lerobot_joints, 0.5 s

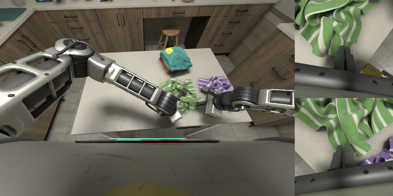R joints 76 80 -120 130 -132 42 -6, 306 -266 858, 26 22 -94, 93 -33 18, 7. L joints 73 -1 -114 106 -133 61 58, 274 -127 856, 17 -33 -93, -89 -45 0, 2. Torso joints 479. Base. Head 0 62. Camera 104 0 1333, 47 0 -88, 0 -100 0
{"right_j1.pos": 76.3, "right_j2.pos": 80.2, "right_j3.pos": -119.7, "right_j4.pos": 129.9, "right_j5.pos": -132.4, "right_j6.pos": 41.8, "right_j7.pos": -6.2, "right_grip.pos": 6, "left_j1.pos": 73.2, "left_j2.pos": -0.9, "left_j3.pos": -113.5, "left_j4.pos": 106.0, "left_j5.pos": -132.8, "left_j6.pos": 60.8, "left_j7.pos": 58.3, "left_grip.pos": 2, "t1.pos": 479.1, "forward.pos": 0.0, "left.pos": 0.0, "turn_left.pos": 0.0, "pan.pos": -0.1, "tilt.pos": 62.0}

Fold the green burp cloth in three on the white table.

{"right_j1.pos": 82.4, "right_j2.pos": 83.2, "right_j3.pos": -117.3, "right_j4.pos": 129.9, "right_j5.pos": -112.1, "right_j6.pos": 45.3, "right_j7.pos": -28.4, "right_grip.pos": 0, "left_j1.pos": 78.4, "left_j2.pos": -1.9, "left_j3.pos": -111.1, "left_j4.pos": 108.8, "left_j5.pos": -127.4, "left_j6.pos": 65.9, "left_j7.pos": 58.3, "left_grip.pos": 0, "t1.pos": 478.9, "forward.pos": 0.1, "left.pos": 0.0, "turn_left.pos": 0.0, "pan.pos": -0.1, "tilt.pos": 62.0}
